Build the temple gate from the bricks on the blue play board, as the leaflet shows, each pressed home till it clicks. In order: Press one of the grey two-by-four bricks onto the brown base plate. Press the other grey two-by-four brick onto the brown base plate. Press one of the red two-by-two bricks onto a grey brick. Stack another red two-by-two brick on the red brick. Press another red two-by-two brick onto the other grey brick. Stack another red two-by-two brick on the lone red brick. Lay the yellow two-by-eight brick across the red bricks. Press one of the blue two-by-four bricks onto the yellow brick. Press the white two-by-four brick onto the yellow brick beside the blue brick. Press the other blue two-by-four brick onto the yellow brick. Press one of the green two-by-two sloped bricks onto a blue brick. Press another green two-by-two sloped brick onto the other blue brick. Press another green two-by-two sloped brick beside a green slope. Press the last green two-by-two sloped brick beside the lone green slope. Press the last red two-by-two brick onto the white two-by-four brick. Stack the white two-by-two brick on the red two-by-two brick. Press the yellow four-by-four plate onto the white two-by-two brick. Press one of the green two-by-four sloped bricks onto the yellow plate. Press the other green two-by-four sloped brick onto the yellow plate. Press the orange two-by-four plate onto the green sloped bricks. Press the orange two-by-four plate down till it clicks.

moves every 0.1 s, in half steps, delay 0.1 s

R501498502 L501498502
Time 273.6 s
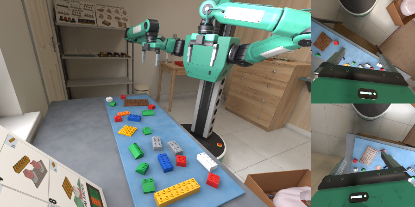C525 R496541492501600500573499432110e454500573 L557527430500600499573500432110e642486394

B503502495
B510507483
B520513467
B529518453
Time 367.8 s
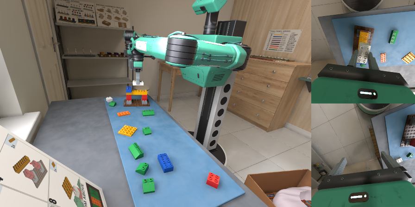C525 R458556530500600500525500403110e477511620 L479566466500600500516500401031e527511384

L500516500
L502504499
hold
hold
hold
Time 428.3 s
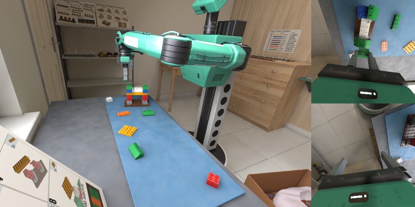C525 R458556530500600500525500403110e477511620 L464559461500600500510500401031e524511389

L548500518500574500500
L547500519502574499500
L548500518501576497500
L548500518499576498500
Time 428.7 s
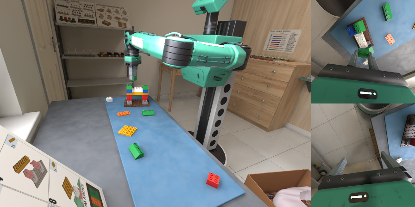C525 R458556530500600500525500403110e477511619 L474560466499600500454500411031e525513387

L547500519500574500500e502500496
L545500518500572500500
L542500516500568500500
L535500513502554499500
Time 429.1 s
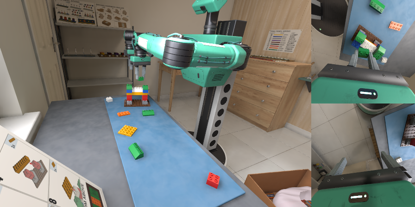C525 R458556530500600500525500403110e477511619 L484560470499600499413499451031e526513386

L526504509502540499500
L516514506500524500500
L509522503500510500500
L506516501
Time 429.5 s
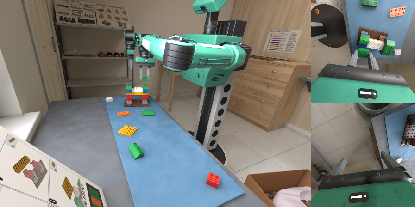C525 R458556530500600500525500403110e477511619 L490562472500600500402499481031e526515386

hold
hold
hold
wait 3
L502508496501500502500
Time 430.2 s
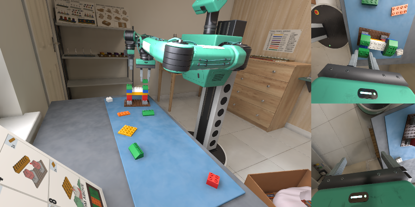C525 R458556530500600500525500403110e477511619 L490564472500600500402500482031e526516386

L502518496
L504522495503500501500
L502520496
L502516496
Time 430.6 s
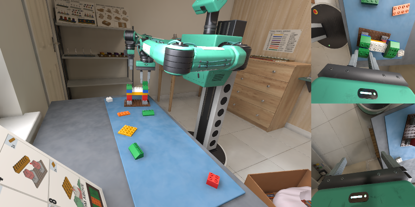C525 R458556530500600500525500403110e477511619 L490568472499600501402499482031e526519385

L503512498
L503510498
L502506499
L502502499
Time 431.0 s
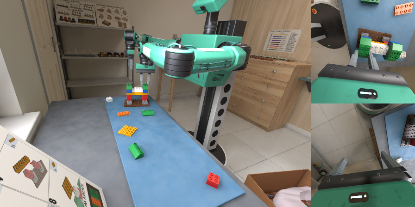C525 R458556530500600500525500403110e477511620 L490571471499600501402499482031e527521384

hold
L501500502
hold
L500498500
L499500498
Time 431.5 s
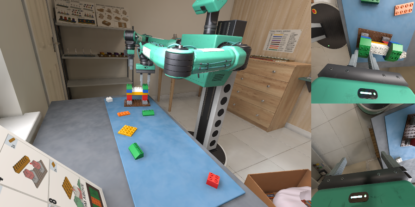C525 R458556530500600500525500403110e477511619 L490571471499600501402499482031e527521384

L502500496
L504498495
L506498498
L507500500
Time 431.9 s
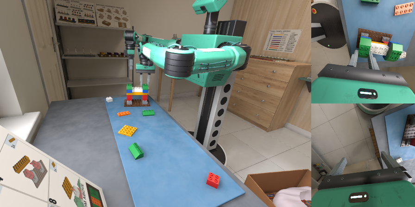C525 R458556530500600500525500403110e477511620 L490571471499600502402499482031e527521384

L504500502
L501500502
L500502500
L502506499
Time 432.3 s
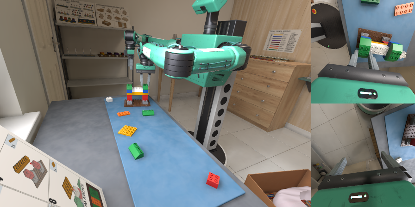C525 R458556530500600500525500403110e477511619 L490571471499600501402499482031e527521384

L502514499
L502522499e500504500
L502518499e500502500
Le502510499
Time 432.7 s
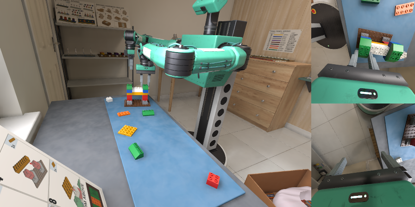C525 R458556530500600500525500403110e477512619 L490572471499600501402499482031e527521384

hold
hold
L502508499500500500500
L503500501
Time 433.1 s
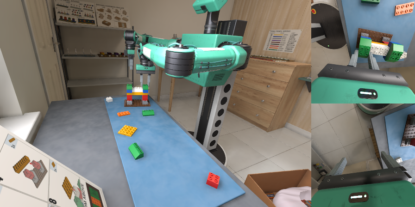C525 R458556530500600500525500403110e477511619 L490572471499600501402499482031e527520384

L503498501
L503498501500500500511
hold
hold
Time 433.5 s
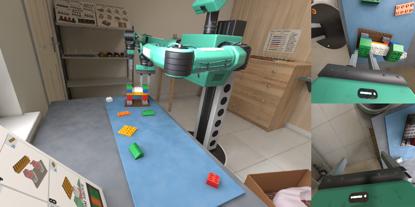C525 R458556530500600500525500403110e477511619 L490572471499600501402499482041e527520384

hold
L503496498
L503480498
L503464498
L506452491501498502500
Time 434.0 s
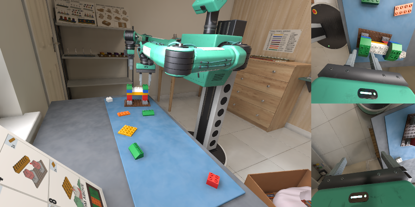C525 R458556530500600500525500403110e477511620 L490569471499600501402499482042e527519384

L510450479500496500500
L519466461500494500500
L529488442500490500503
L537504418500486500500
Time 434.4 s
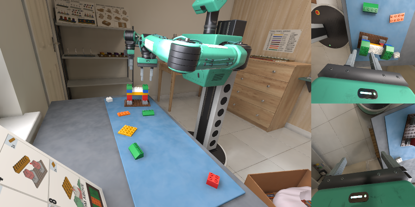C525 R458556530500600500525500403110e477511619 L493561465499600501402499479042e530515380

L546514402500482500500
L550518395499482498500
L552518394499482498500e597512426
L551518392500480500500e608506431
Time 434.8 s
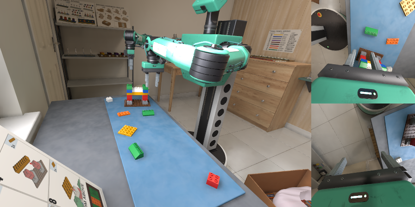C525 R458556530500600500525500403110e477511620 L503564443499600501406499466045e547518364

L551518392500480500500
L551518392499482498500
L551520392499482498500
L550520395499482498500
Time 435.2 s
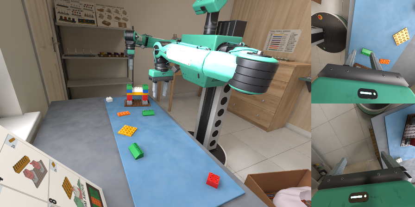C525 R458556530500600500525500403110e477511620 L513569419499600501412499452045e572520349

L550518395500480500500
L549518393500480500500e614496484
Re498498497 L551518392499482498500
L549516393499482498500
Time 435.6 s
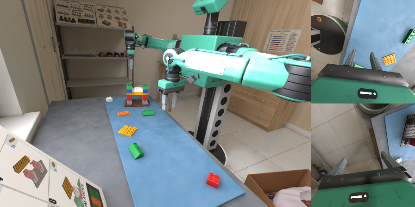C525 R458556530500600500525500403110e477512620 L524573394499600501420500440045e600521343

L549518393498480501500
L549520393498480501500
L549518393499482498500
L550518395499482498500
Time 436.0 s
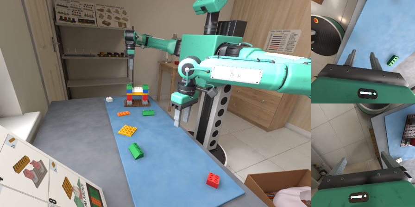C525 R458556530500600500525500403110e477511620 L534578370499600500430500429045e623521344

L548518396498480501500
L549518393498480501500
L548516396499482498500
L544516404499482498500
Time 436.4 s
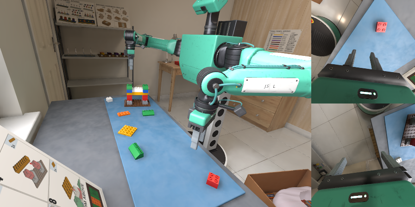C525 R458556530500600500525500403110e477511619 L545582346499600500441500419045e638520347

L539514414498484501500
L531510434498488501500
L522506457499492498500
L509500482
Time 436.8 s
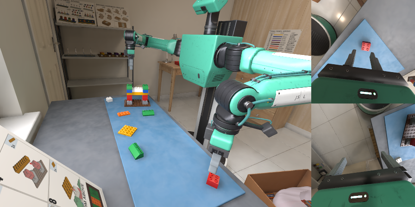C525 R458556530500600500525500403110e477511619 L552585328500600501450500413045e643520349

hold
L501498502498500501500
L501498502
hold
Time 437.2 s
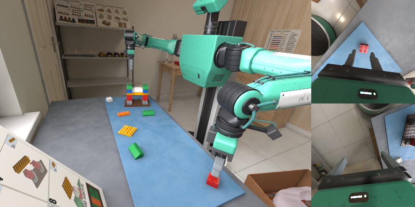C525 R458556530500600500525500403110e477511619 L553586327500600500451500413045e644520350

hold
hold
L499498503
L498498504
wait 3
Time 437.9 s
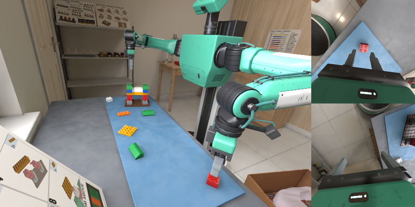C525 R458556530500600500525500403110e477511619 L553586327500600500451500413045e643520349

L500510500
L500524500
L500534500
L500540500
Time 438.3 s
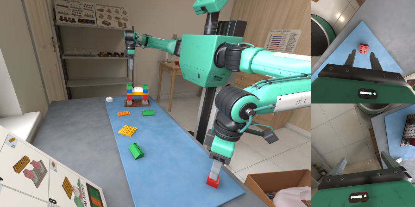C525 R458556530500600500525500403110e477511619 L552589327500600500451500413045e643520349

L500536500
L501528502
L501514502
L501502502500500500474
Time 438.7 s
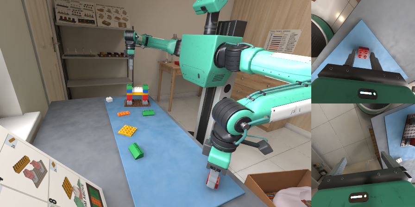C525 R458556530500600500525500403110e477511619 L552597327500600500451500413045e641521349

hold
hold
hold
L501496502
L501480502
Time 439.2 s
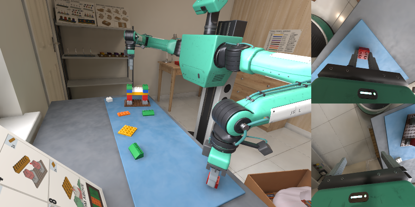C525 R458556530500600500525500403110e477511619 L552597327500600500451500413031e641521349

L501462502
L498452508500498500500
L492450517
L483460535500496500500
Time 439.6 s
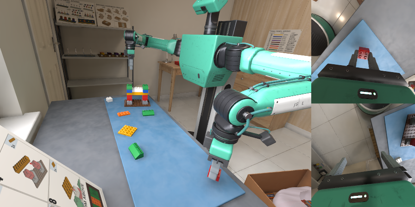C525 R458556530500600500525500403110e477511619 L552589328500600500452500412031e642520349

L472474555500492500500
L458478578500488500500
L449478596500486500500e456500484
L446480603500486500500e443500483
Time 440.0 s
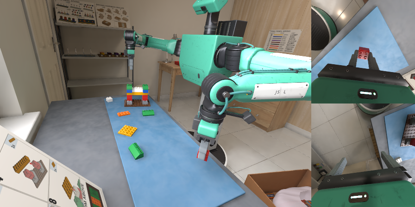C525 R458556530500600500525500403110e477511619 L544583342500600500458500409031e639521348

L446478606502486499500e436502483
L446478606502486499500e427506484
L444478604500486500500e421506486
L444480604501484502500e411502489
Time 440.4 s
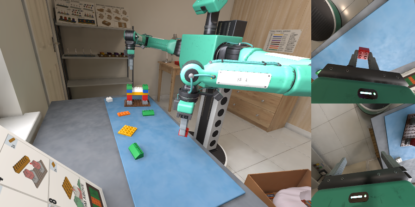C525 R458556530500600500525500403110e477511619 L532579365500600500468500405031e625521344

L444480604501484502500
L446478606500486500500
L446478606500486500500
L444478604500486500500
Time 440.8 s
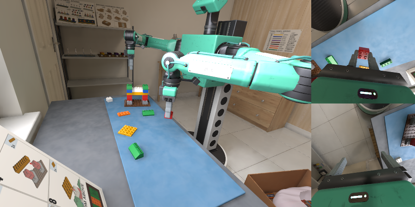C525 R458556530500600500525500403110e477511619 L519574389500600499480499402031e604522343

L446480603501484502500e385492519
Re499500498 L446480603501484502500e386490528
L446478603500486500500e383492534
L446478606500486500500
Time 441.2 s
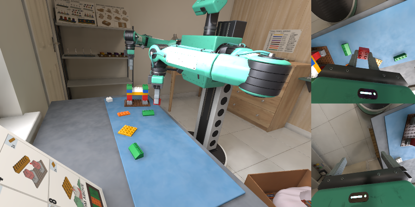C525 R458555530500600500525500403110e477512619 L507570412500600500491500400031e579521347

L444480604501486502500
L444478604501486502500
L446480603501484502500
L448478602501484502500
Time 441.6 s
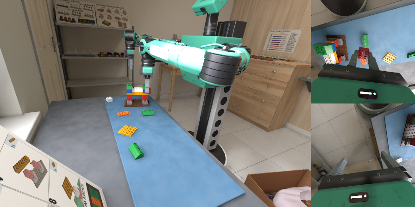C525 R458556530500600500525500403110e477512619 L495566436500600500503500400031e553519359

L448478602501486502500
L451482593501488502500e424480574
L458486581501488502500e439486567
L471498560501490502500e454500554
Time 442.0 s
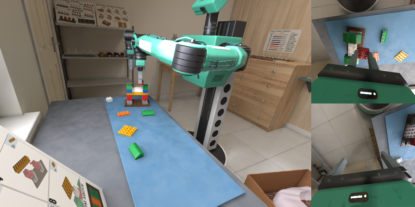C525 R458556530500600500525500403110e477511619 L483561457500600500514500401031e534515376

L481516539e473508535
Re497508495 L489526519501498502500e486514519
L497530507
L503518501
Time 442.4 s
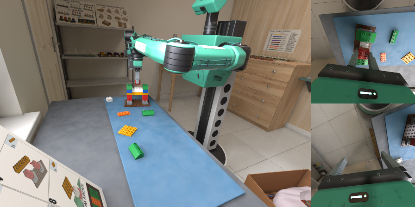C525 R458556530500600500525500403110e477511619 L479565466500600500518500402031e526516385

hold
L502500499
hold
hold
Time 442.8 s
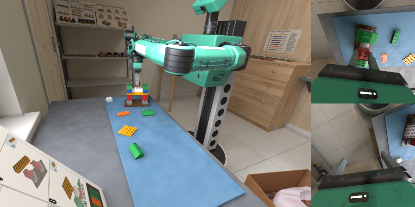C525 R458556530500600500525500403110e477511620 L479568466499600500517500402031e526518385

hold
L505498497
L507498496
hold
hold
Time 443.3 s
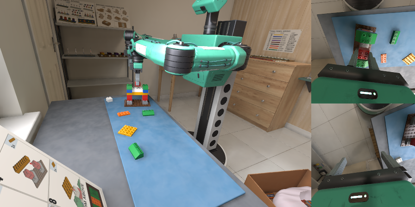C525 R458556530500600500525500403110e477511620 L479568465499600500517500402031e527518384

hold
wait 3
L500510500
L499520498499500498500
L501516497
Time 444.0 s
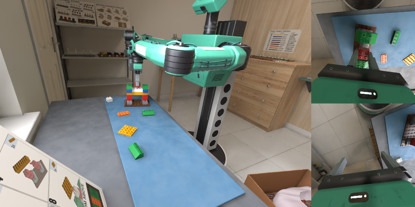C525 R458556530500600500525500403110e477511619 L479569465500600500517500402031e527519384

L502506499
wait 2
L502500499
L499500498
L501500497
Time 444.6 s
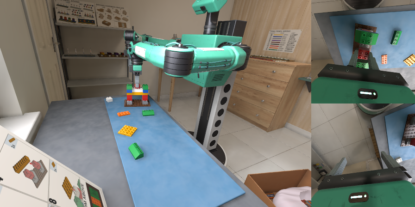C525 R458556530500600500525500403110e477511619 L479571465500600500517500402031e526520385

L504500495
L506500498
L507500500
L504500502
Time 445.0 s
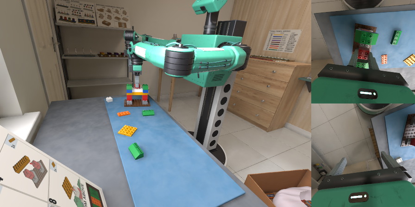C525 R458556530500600500525500403110e477511619 L479571465500600500518500402031e527520384

L502498503
L500500500
hold
L501502497
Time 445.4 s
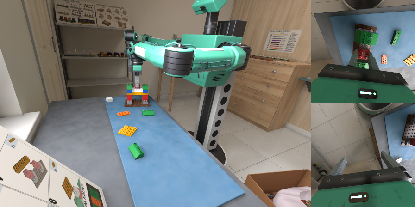C525 R458556530500600500525500403110e477511619 L479571465501600499517499402031e526520385

L502506499
L502514499
L503522498
L502518499
